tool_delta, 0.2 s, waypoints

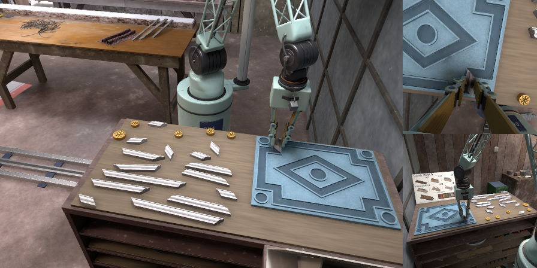R 298 724 846, 0 100 0, -98 0 19, 24. Base. Camera 786, 1 64 77, 100 -1 0

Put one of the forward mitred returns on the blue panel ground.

R500500509500500498491 B500500500
